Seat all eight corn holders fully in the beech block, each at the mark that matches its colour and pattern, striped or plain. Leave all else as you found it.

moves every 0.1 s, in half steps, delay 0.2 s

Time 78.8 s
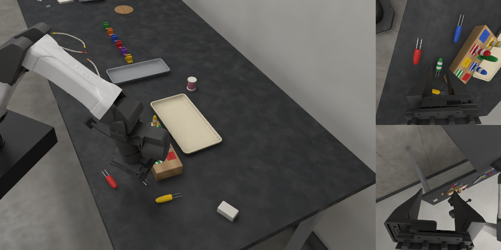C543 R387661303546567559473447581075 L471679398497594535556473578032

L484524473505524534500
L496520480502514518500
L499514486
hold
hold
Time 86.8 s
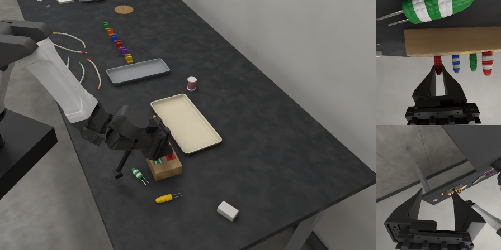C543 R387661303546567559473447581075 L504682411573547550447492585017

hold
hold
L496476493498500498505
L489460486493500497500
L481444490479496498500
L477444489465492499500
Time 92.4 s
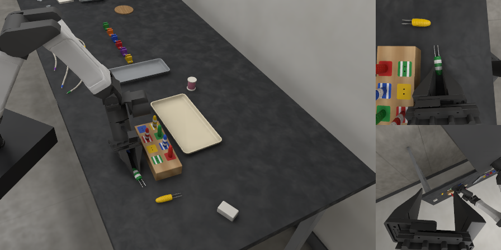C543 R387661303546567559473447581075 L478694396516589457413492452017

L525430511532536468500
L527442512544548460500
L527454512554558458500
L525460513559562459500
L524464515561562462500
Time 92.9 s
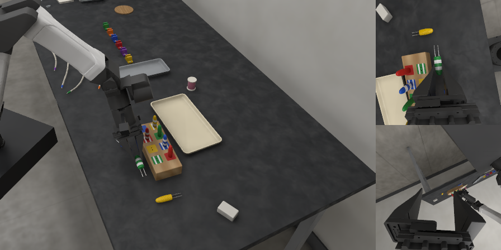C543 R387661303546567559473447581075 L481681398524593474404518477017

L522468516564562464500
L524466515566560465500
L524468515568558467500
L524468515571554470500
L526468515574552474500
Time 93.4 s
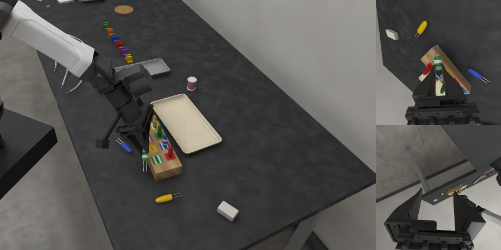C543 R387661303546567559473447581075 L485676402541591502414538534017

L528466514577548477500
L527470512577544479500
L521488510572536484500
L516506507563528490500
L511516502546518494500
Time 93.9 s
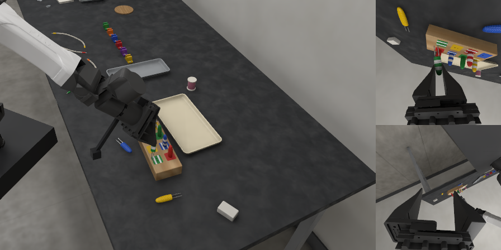C543 R387661303546567559473447581075 L492671407565568532447511584017

L507524496530510498500
L499528494
L494528493
L493520497502500502500
L496514499
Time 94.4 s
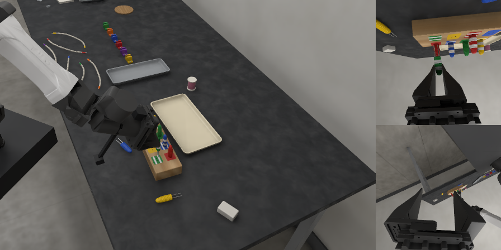C543 R387661303546567559473447581075 L494672407572555542457489589017

hold
hold
L498510500
L498510502
L498510502
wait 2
L498512502503498503500
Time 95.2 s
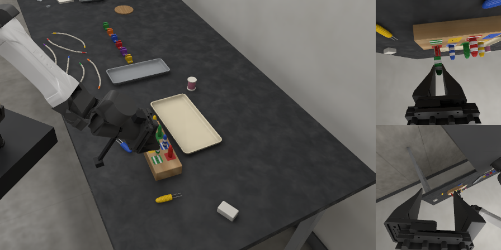C543 R387661303546567559473447581075 L494674407572555542456489589017

L499514506
L499514506
L500512500500500502500
L498516500501500504500
L498524498
L496530501501500506500
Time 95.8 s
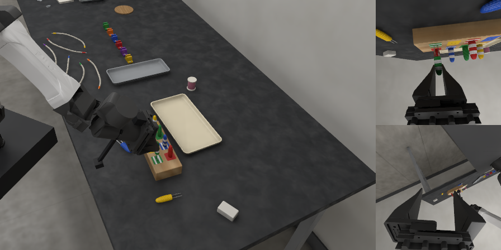C543 R387661303546567559473447581075 L494675407571556543456488589017

L492532502500500510500
L488524503
L488520501502502510500
L486520501
hold
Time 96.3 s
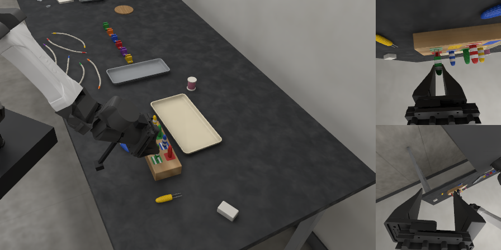C543 R387661303546567559473447581075 L494678407570557543457487589017

hold
L489528506501502504500
L492534508500502500500
L491540506
L491538506
L491532506
L491528506
hold
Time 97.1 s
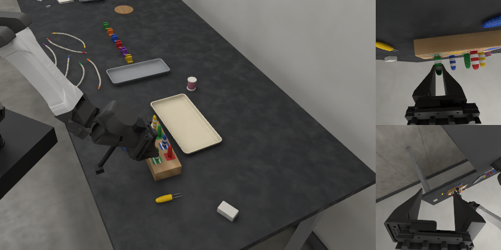C543 R387661303546567559473447581075 L493682407572556542457488590017

hold
hold
L497510503500500502515
L502496500500500498500
L502494500
hold
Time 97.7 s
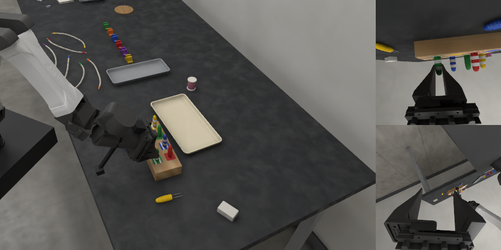C543 R387661303546567559473447581075 L494682407573555542457489590023

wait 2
L499474494499500496500
L493454487
L492436481
L498438470496502501500
L510468451492506512500
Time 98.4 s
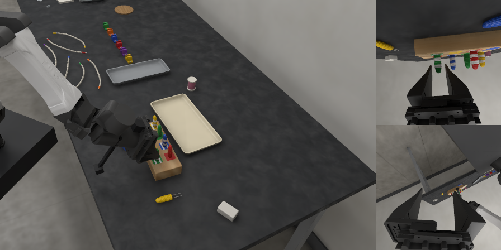C543 R387661303546567559473447581075 L493679406573555541457489590032

L520506430489508523500
L532536411484510532500
L536560402483508536500
L530568412485506534500
L519566428490504529500
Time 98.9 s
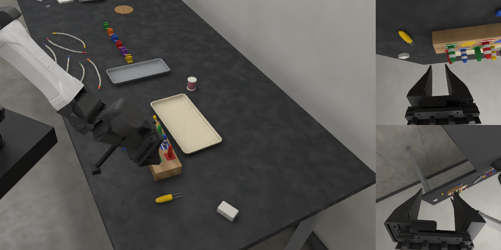C543 R387661303546567559473447581075 L496676394567566534463490592032

L512552450492504520500
L509536467
L504520481497502505500
L503512487498500502500
hold
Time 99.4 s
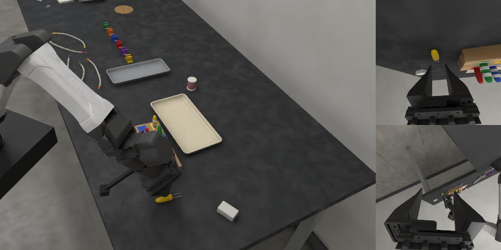C543 R387661303546567559473447581075 L500688381554580527468490594032

hold
L497524497500500502500
L496540499502498502500
L495546497
L494544499
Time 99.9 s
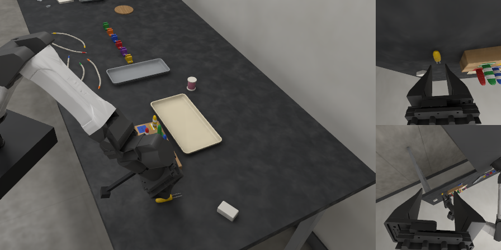C543 R387661303546567559473447581075 L501689380553580527468490594032

L492538500500498502500
L492530500
hold
L494518499
hold
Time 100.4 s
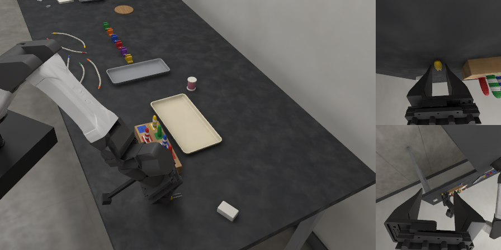C543 R387661303546567559473447581075 L501695380554580527467491594032

hold
L494516499502498502468
hold
hold
L494516499500500502500
hold
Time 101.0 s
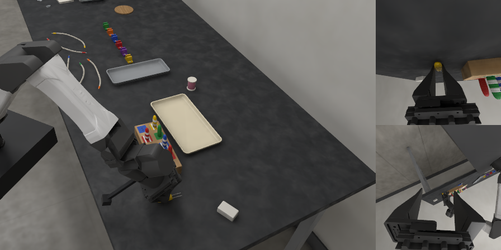C543 R387661303546567559473447581075 L501695380554580528466490594017

hold
L489490506501508506500
L481468514500518510500
L461458519498536521500
L448456526498552527500
L437462530494566528500
L427472530489578527500
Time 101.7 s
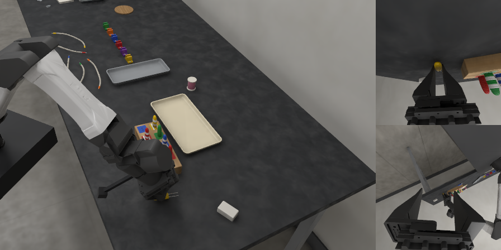C543 R387661303546567559473447581075 L496692382549585520483488598017

L417484530487584523500
L413492531483588516500
L414496529479588505500
L416500528474584495500
L424502525470578486500
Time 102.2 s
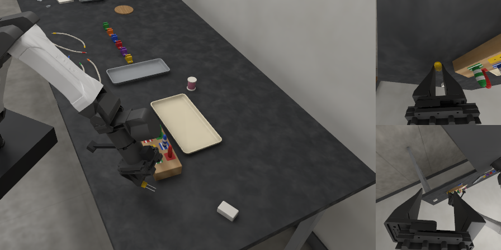C543 R387661303546567559473447581075 L481689388536593487540497591017

L431508521471568482500
L442520517476552485500
L453532510482536492500
L471530506489520496500
L484526503
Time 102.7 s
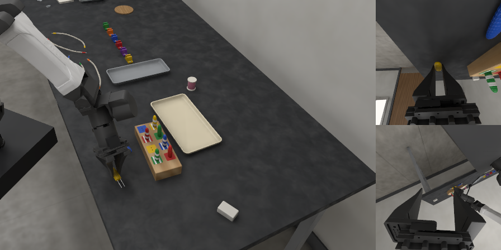C543 R387661303546567559473447581075 L464692393524584451584507553017

hold
hold
hold
L490514500499500504515
hold
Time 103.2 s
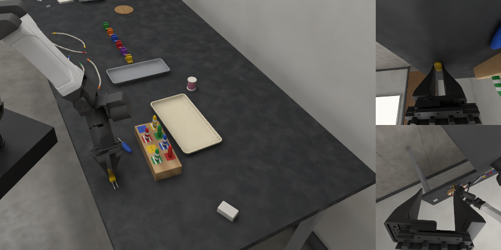C543 R387661303546567559473447581075 L461695394523581445589506546017

L486514501
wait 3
L498486500497494503500
L509462502497488503500
L511450504492474512500
L513452505490460521500
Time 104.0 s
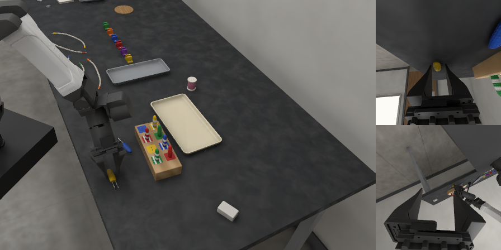C543 R387661303546567559473447581075 L462694394524581446588506547032

L510470506487444536500
L501488504485434546500
L499500504482428551500
L497504505482426551500
L499500504482426551500
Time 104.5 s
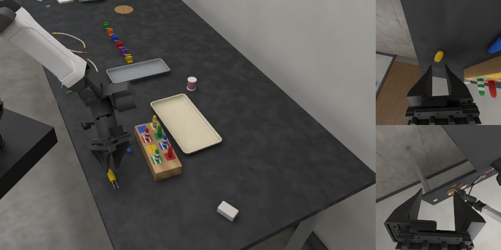C543 R387661303546567559473447581075 L462687394523581447564528571032

L501496504482426551500
L503494505484426549500
L501496504484426549500
L495500503484426550500
L493502504483426553500
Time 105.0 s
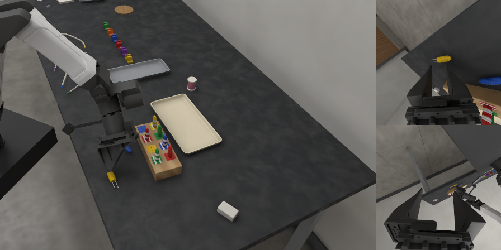C543 R387661303546567559473447581075 L461686394522582448491555583032

L495496505484426549500
L499488504485424546500
L499488504485424544500
L501486504485424542500
L501488506485426542500
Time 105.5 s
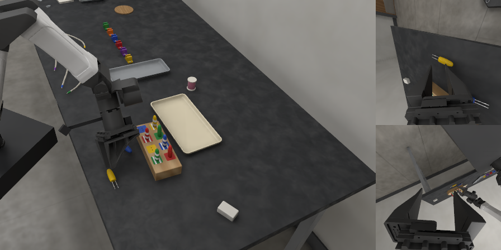C543 R387661303546567559473447581075 L461685394521583449434551555032

L504490507485426542500
L502494508485424542500
L497496507485426542500
L497500503486432540500
L496508501490442537500
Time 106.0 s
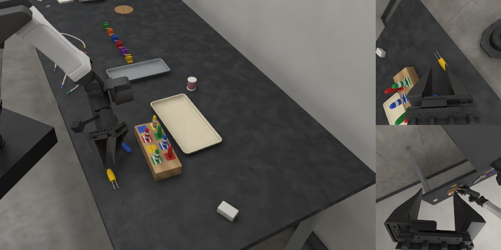C543 R387661303546567559473447581075 L461683394521584450402520492032

L494524499492456530500
L489538498495470524500
L491538498497484515500
L493534497
hold
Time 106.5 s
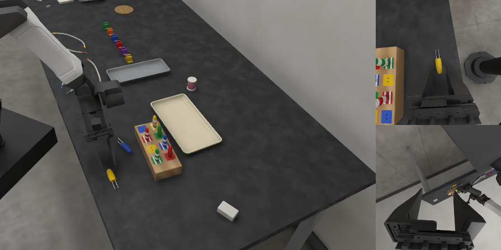C543 R387661303546567559473447581075 L460686394519585450410495457032

L493516497
hold
hold
L495518495
L495528495501502504500
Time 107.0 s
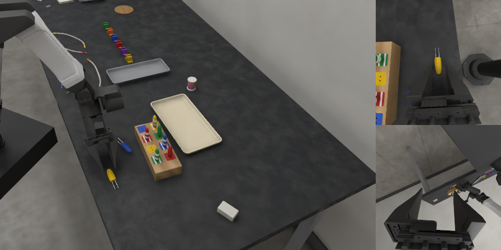C543 R387661303546567559473447581075 L460689394518585450411492455032

L497530495
L499528496
L501520496
L502516498
hold
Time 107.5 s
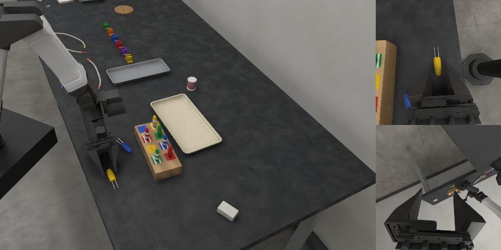C543 R387661303546567559473447581075 L461693394517585449411492455032

hold
hold
L500506500500500502494
hold
hold
L502506498500500500494
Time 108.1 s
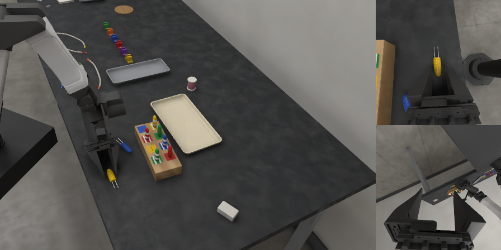C543 R387661303546567559473447581075 L461694393517585449411491456030

hold
L500504500500500500494
L498504498500500502500
L498504498500500502494
L498504498
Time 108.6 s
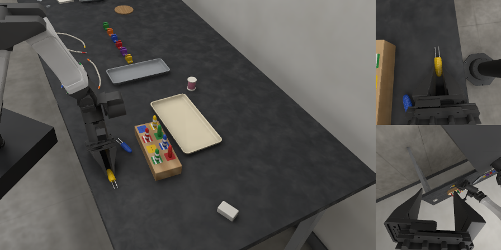C543 R387661303546567559473447581075 L461694394518585450411492455017

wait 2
L507482503505506495500
L513462505512512487500
L523446511522522477500
L531442518530532469500
L536448525541544462500
L537454527549552461500
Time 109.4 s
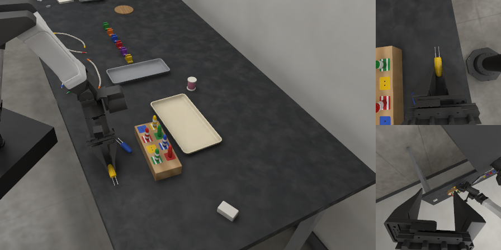C543 R387661303546567559473447581075 L463688395520588457406505467017

L539456528554556458500
L544456531558556457500
L548456533560556458500
L550456532561554460500
L552454532563554462500
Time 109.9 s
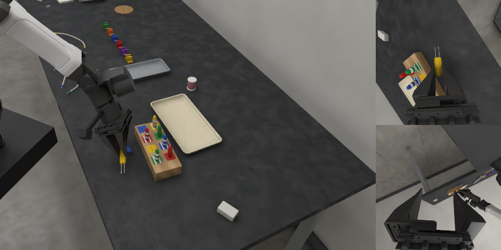C543 R387661303546567559473447581075 L470681402533593481407535513017

L552454532566552463500
L550458532569550469500
L546462533572546472500
L548462533572544474500
L548466531570540475500
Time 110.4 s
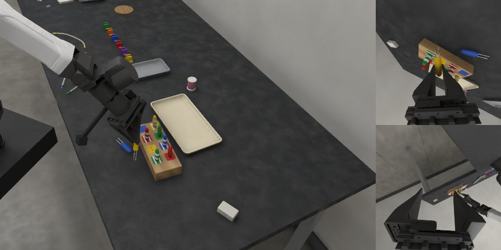C543 R387661303546567559473447581075 L480675411554583513437529572017

L536488525564534484500
L524508517556526492500
L518520508538516496500
L510528500522510499500
L502528498510504500500
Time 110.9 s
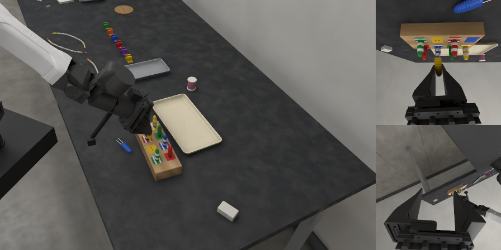C543 R387661303546567559473447581075 L488671416569565532459498591017

L497524495
L497518497
hold
hold
hold
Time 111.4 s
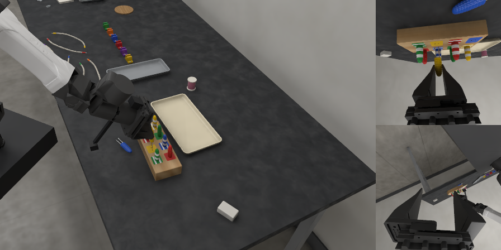C543 R387661303546567559473447581075 L489674416570562534461493592017

L498512498
L500514500500500502500
L498516500501500504500
L498516498
L498520498501500504500
L496524501501500506500
L494526499500502508500
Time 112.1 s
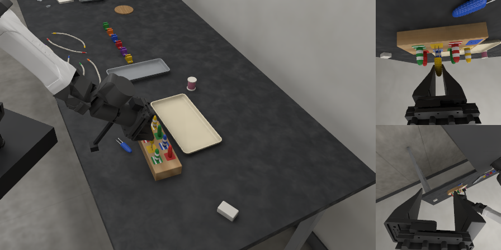C543 R387661303546567559473447581075 L489676416569563534461493592017

L491526498500502508500
L489524496500502508500
L485522497500502510500
hold
hold
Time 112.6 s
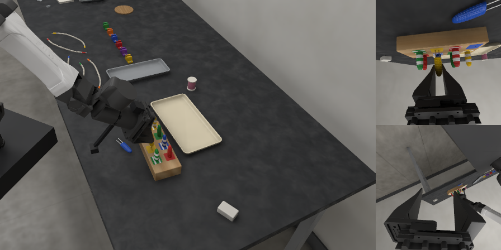C543 R387661303546567559473447581075 L489679416568565534461492592017

L490526500501500504500
L492534500500500500500
L490540500500500498500
L491536498
L490532500
L490528500
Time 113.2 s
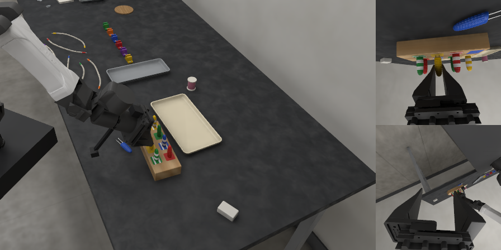C543 R387661303546567559473447581075 L489682416570563534461493592017

L489524498
hold
hold
L496508499500500502515
L502496500500500498500
L504494501
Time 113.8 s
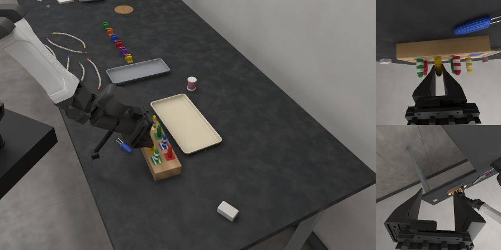C543 R387661303546567559473447581075 L489683416571562534461494592018

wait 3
L499472496499500496500
L494450493
L487432499502504500500
L484430501503512505500
L482444502504526518500
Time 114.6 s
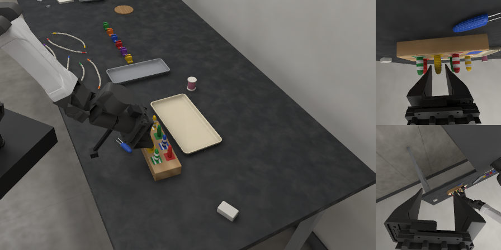C543 R387661303546567559473447581075 L488681416571562534461494592032

L479466505506540527500
L470502511505554540500
L462528514502568549500
L462536514497576544500
L464538514491582535500
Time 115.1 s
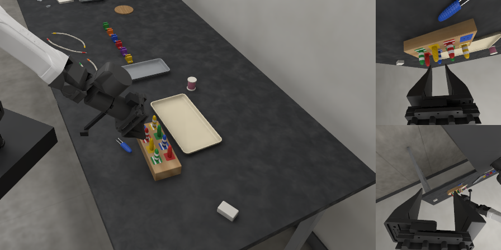C543 R387661303546567559473447581075 L481674417563576517492485599032

L462540512482582522500
L462540512474580514500
L466538512472568504500
L473536510473554498500
L479532505481536496500
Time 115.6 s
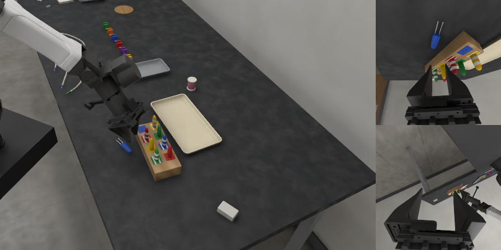C543 R387661303546567559473447581075 L472683419542586472555500583032

L484524501487522499500
L492514500
L496508501496504501500
hold
hold
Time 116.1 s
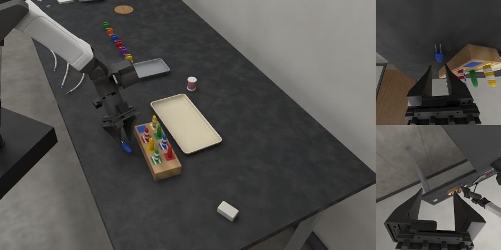C543 R387661303546567559473447581075 L468688419536581454572507569032

L500518502498502500500
L503530503500502498500
L505536503
L500532502500500498500
L498526502
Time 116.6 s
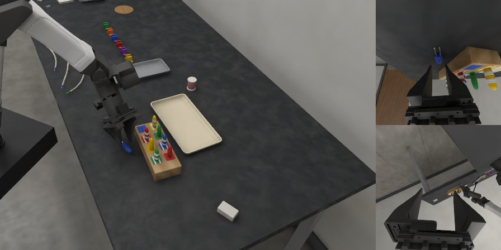C543 R387661303546567559473447581075 L468691420536581454573507568032

L496522501498500500500
hold
hold
hold
L496510499498500500468
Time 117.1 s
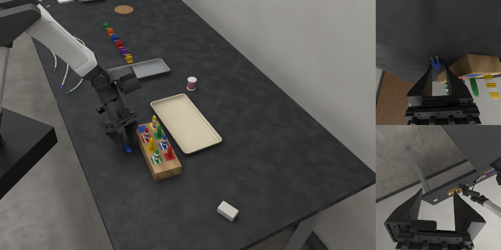C543 R387661303546567559473447581075 L469694420537581454573506569032

hold
hold
L494508499
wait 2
L502486489500510498500
L508468480499520496500
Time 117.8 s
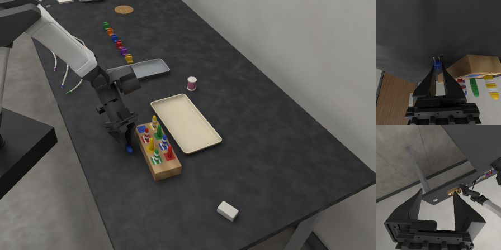C543 R387661303546567559473447581075 L469694420538581454573505569017

L502470471498534498500
L497480460496546501500
L496494454494552501500
L495506456492552502500
L492516465494540501500
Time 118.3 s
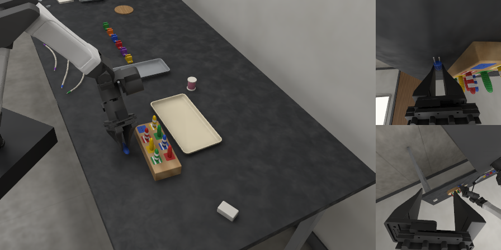C543 R387661303546567559473447581075 L468690415525580446586507551017

L494518475496528501500
L496520482
L500518490498508500500
L499514494498504500500
hold
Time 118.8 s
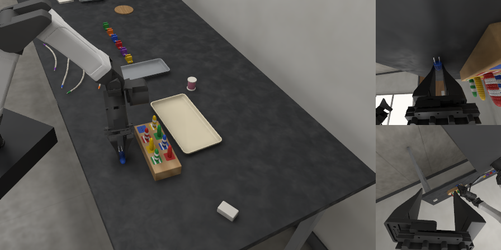C543 R387661303546567559473447581075 L467693409511579439595509529017

hold
L497514495498502502515
hold
hold
hold
hold
